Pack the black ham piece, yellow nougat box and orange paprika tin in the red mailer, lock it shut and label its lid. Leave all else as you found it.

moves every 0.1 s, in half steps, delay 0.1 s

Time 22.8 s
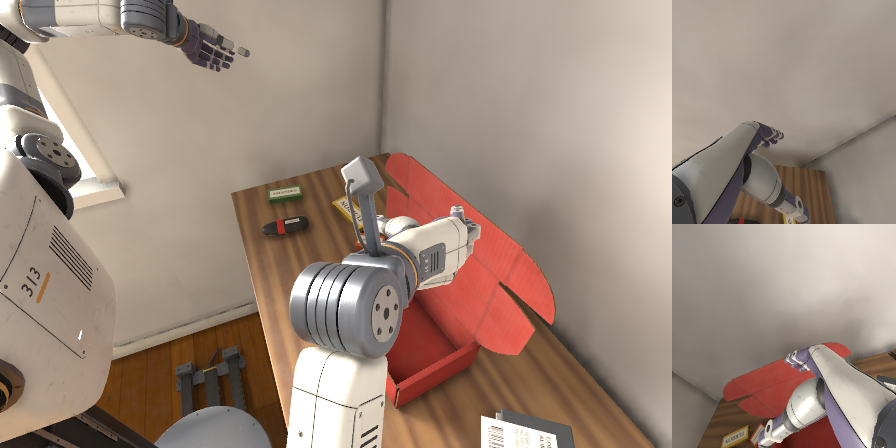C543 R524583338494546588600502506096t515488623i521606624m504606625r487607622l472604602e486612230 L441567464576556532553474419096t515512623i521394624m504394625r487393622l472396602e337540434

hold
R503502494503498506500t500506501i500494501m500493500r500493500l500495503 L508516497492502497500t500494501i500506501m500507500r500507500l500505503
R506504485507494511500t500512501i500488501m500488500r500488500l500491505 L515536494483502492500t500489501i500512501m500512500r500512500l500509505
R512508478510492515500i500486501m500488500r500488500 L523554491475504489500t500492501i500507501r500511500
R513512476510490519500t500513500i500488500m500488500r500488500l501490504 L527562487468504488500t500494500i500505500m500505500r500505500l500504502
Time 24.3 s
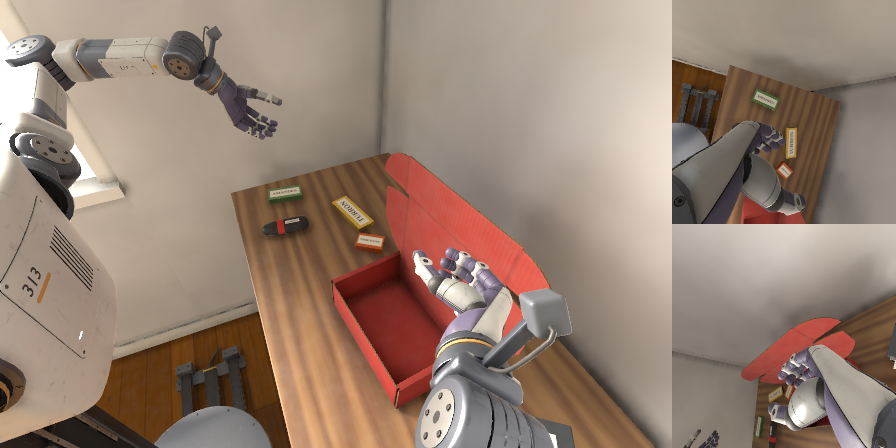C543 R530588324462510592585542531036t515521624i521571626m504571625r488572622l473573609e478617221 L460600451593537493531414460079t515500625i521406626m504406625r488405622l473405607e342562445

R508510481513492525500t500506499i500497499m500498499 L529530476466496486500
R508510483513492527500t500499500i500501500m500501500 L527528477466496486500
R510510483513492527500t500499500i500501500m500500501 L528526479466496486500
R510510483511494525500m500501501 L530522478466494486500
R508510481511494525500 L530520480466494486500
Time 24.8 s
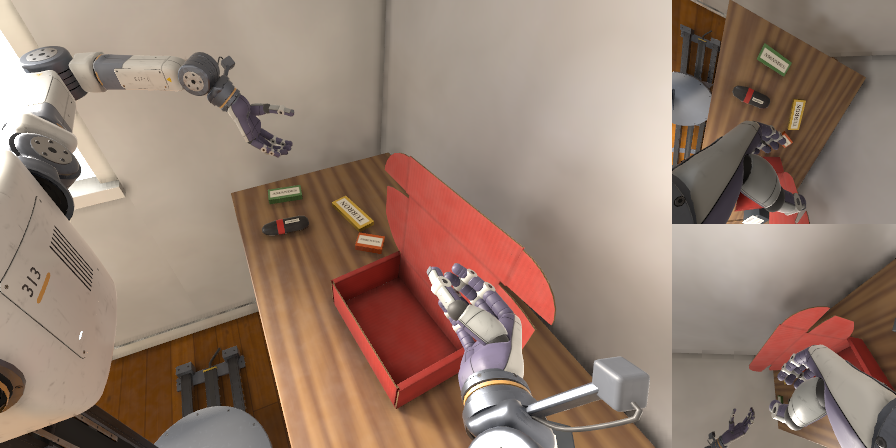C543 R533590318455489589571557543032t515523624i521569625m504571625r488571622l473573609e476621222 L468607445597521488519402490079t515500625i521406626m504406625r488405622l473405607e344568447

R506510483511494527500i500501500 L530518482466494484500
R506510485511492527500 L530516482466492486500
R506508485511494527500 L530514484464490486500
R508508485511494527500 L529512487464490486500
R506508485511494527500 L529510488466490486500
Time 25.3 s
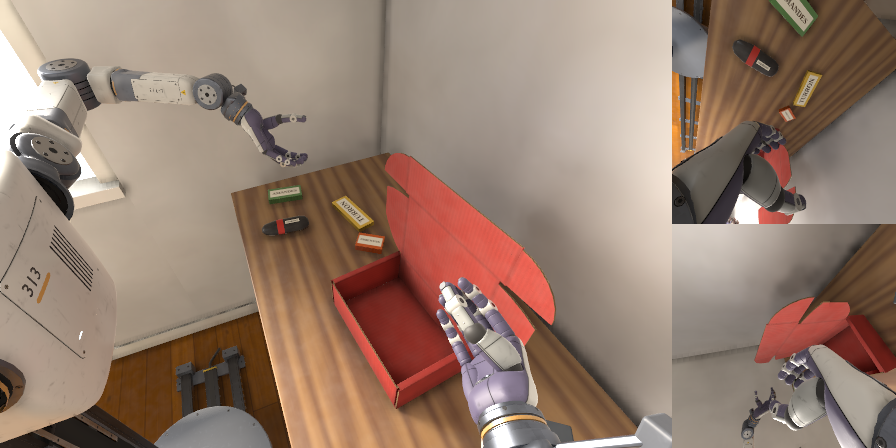C543 R534591314456469584553567552033t515523624i521570625m504571626r488571622l473573609e475624223 L476610440600504492506403523079t515500625i521406626m504406625r488405622l473405607e348574449

R506508485511494527500 L529508490466490488500
R504508485509494527500 L529508492466490488500
R507506487509494527500 L530506494466488486500
R505506487509496527500 L530504496466486488500
R505508487511496527500 L530504498466486488500
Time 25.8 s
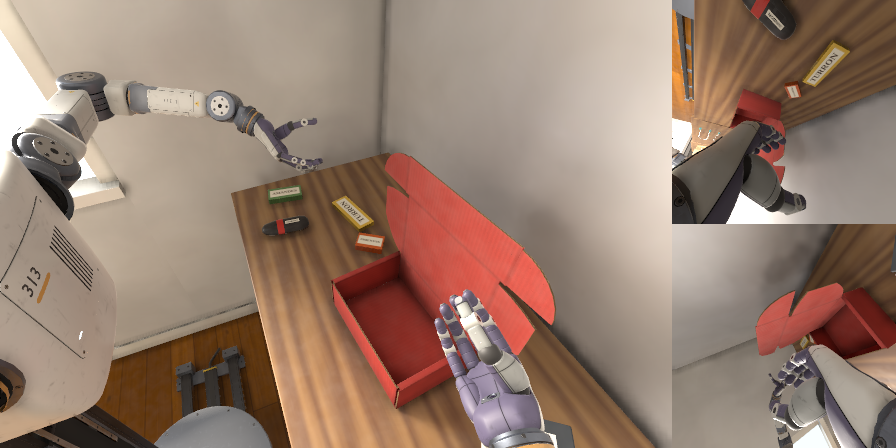C543 R536592310461451578532572561033t515523624i521570625m504571626r488571622l473573609e474626225 L484612439600491503491415552079t515500625i521406626m504406625r488405622l473405607e353582450

R505506487511496527500 L528504501466488488500
R505506487509494527500 L529504505466486488500
R503506490509494527500 L529504505467486490500
R503506490509496527500 L529504507467484490500
R505506489509496527500 L527504509467484490500
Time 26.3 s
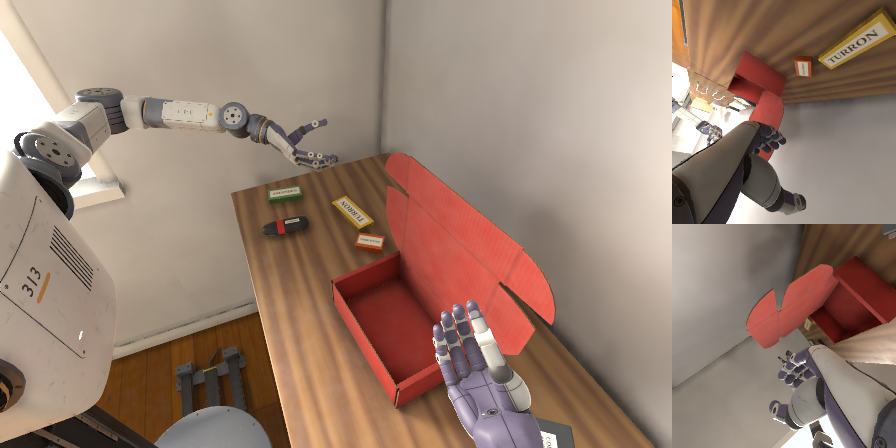C543 R537594306472436571511572569033t515523624i521570625m504571626r488571622l473573609e472629226 L491613440597484519475436573079t515500625i521406626m504406625r488405622l473405607e358591450

R505504489509496527500 L525504511467484490500
R503504490509494527500 L526506513467484492500
R503504490509494527500 L526506515467482492500
R503504492507496527500 L526506515469482492500
R503504492507496527500 L524506517469482492500
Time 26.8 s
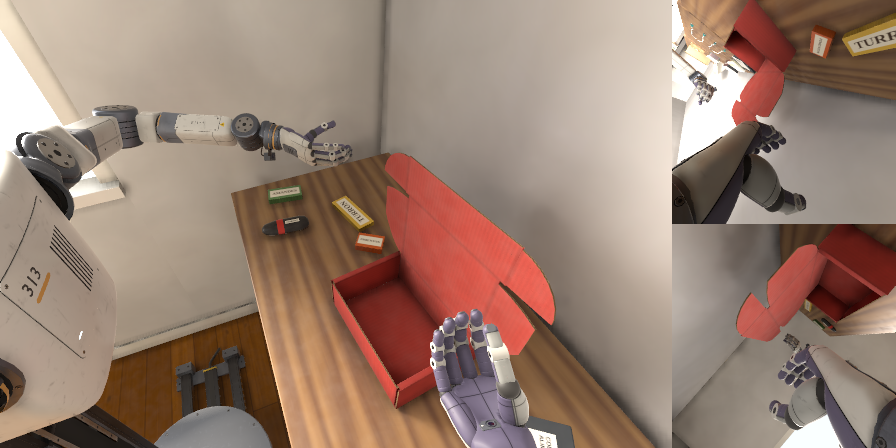C543 R539594303487425565491566575033t515523624i521570625m504571626r488571622l473573609e471631226 L498614444591486539458463583079t515500625i521406626m504406625r488405622l473405607e363601449

R501502492509496527500 L524508517467482494500
R503502492510496529500 L522510519467480494500
R503502492510496529500 L522510519467480494500
R501502492507496527500 L521512522469480496500
R501504494507494527500 L519512522469480496500
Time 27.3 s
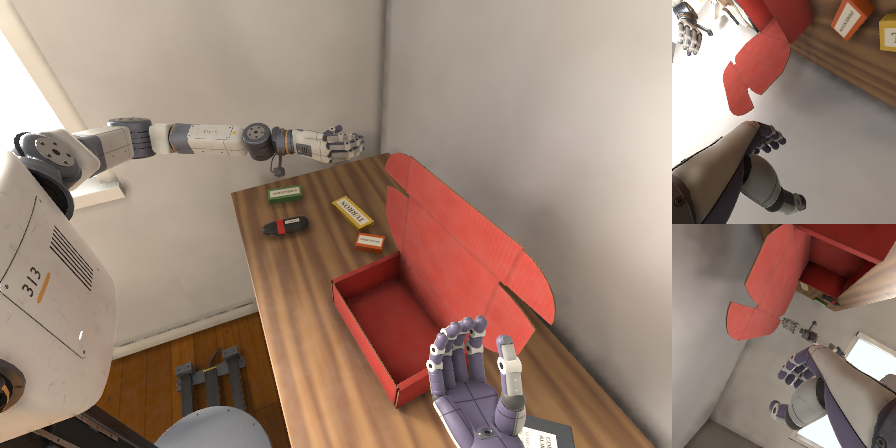C543 R541595301505419558472555579033t515523624i521570625m504571626r488571622l473573609e468633225 L504617450582495557443491581079t515500625i521406626m504406625r488405622l473405607e369608448

R501502494509494527500 L517514522467480496500
R501502494509496527500 L517516522467478496500
R501500494507496527500 L517516522469478496500
R503500492507496527500 L515518520469480498500
R503502494507496527500 L513520521468480498500
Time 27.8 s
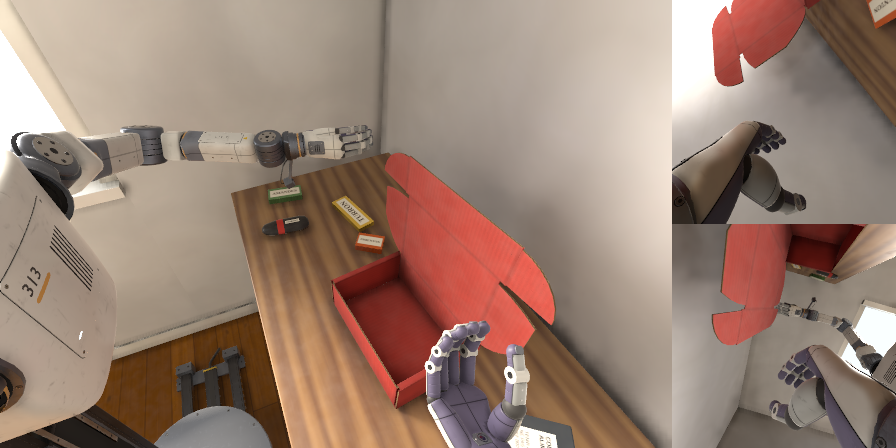C543 R542595299524419553456540580033t515523624i521570625m504571626r488571622l473573609e464635224 L508621457569511571428516568079t515500625i521406626m504406625r488405622l473405607e375613446

R501502494507496527500 L512520519468478498500
R501500494510496529500 L510522519470478500500
R501500494509496527500 L508522519470478500500
R502500496507496527500 L508522517468478500500
R502500496507496527500 L506524515468478500500
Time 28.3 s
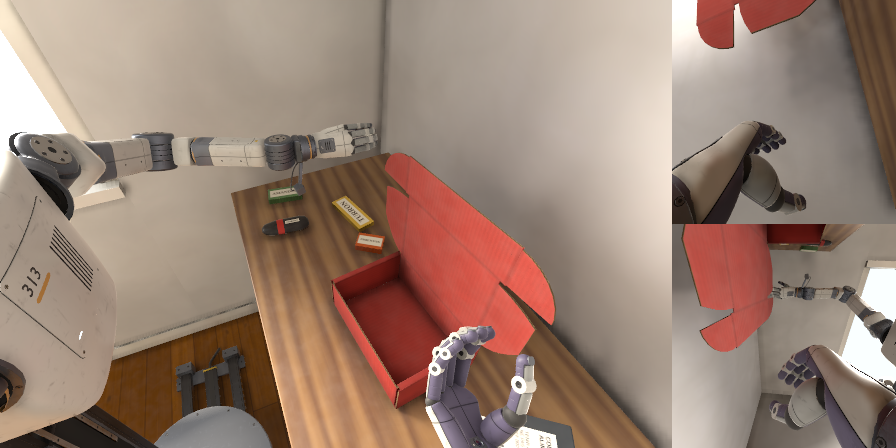C543 R543596297542423548445521581033t515523624i521570625m504571626r488571622l473573609e461637222 L510628462555532577417533545079t515500625i521406626m504406625r488405622l473405607e381616444

R502500496507494527500 L506524513468480502500
R502500496510494529500 L503526512468480502500
R503500496509496527500 L503526510468478502500
R503500496507496525500 L501526508470480502500
R502500498504498516500 L500516504482488502500
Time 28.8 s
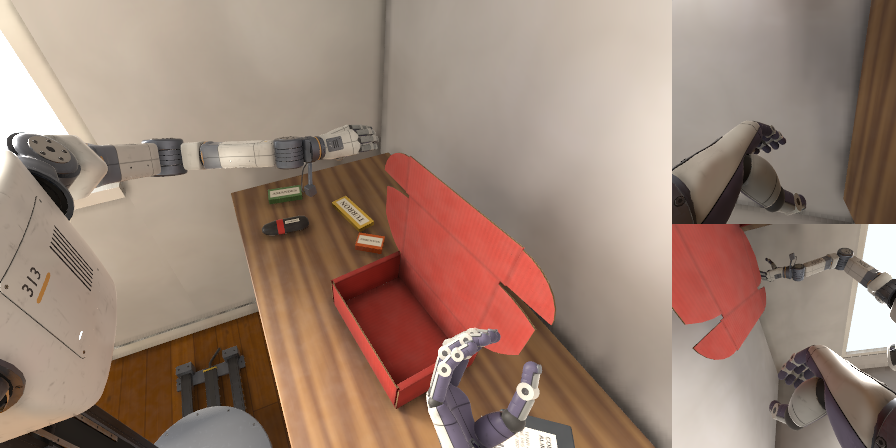C543 R544596296558433545439500579033t515523624i521570625m504571626r488571622l473573609e458637219 L511636465540555573411542517079t515500625i521406626m504406625r488405622l473405607e387619442

hold
hold
R500500500503498512500 L500512500486492502500
R502500498507496523500 L498524502474484503500
R503500496509496527500 L498528500468480504500e519502494
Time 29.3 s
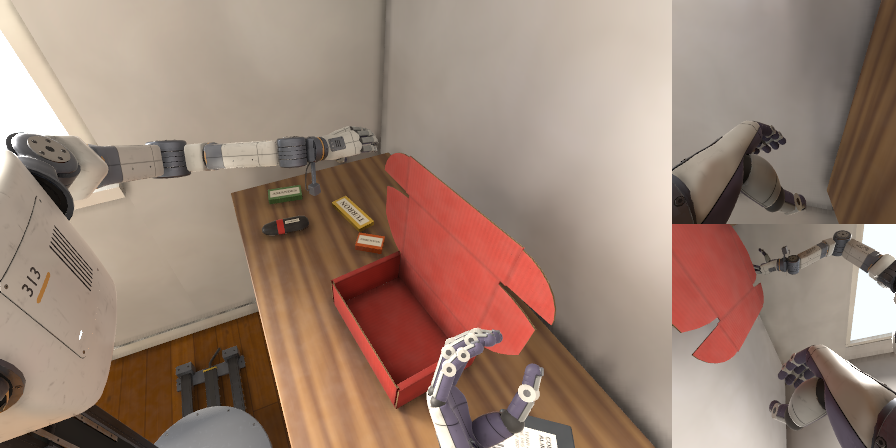C543 R545596296565438545438492578033t515523624i521570625m504571626r488571622l473573609e457637218 L510639466534564569409542505079t515500625i521406626m504406625r488405622l473405607e389620441

R503498496509496527500 L496528498466480504500
R502498498509496527500 L495528495466480504500
R502500498508496529500 L495528493468482504500
R504500498510496529500 L495526491468482506500
R504498498509496527500 L494526487466482506500
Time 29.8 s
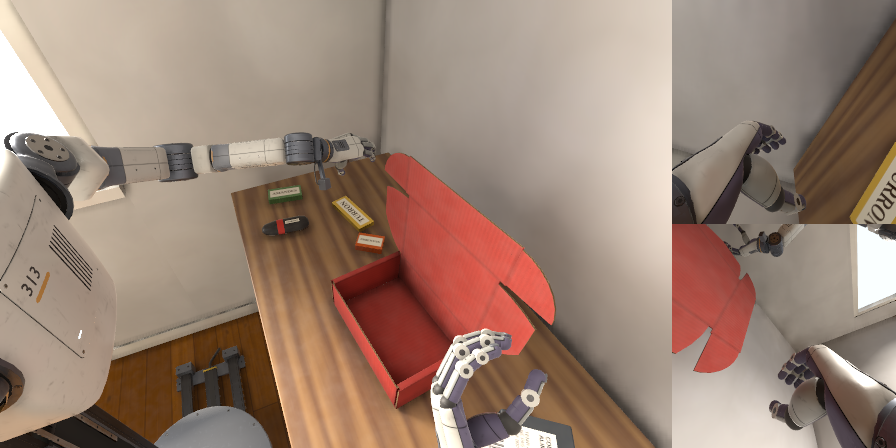C543 R546596295577453543440470574033t515523624i521570625m504571626r488571622l473573609e454637215 L509647464520583551409536478079t515500625i521406626m504406625r488405622l473405607e394622439

R504500498509496525500 L494526483466484506500
R504500498509496525500 L492526481464484506500
R504498498509496523500 L491524479465484508500
R504498498507496521500 L491522477467486508500
R502500500506496517500 L491522475467488508500
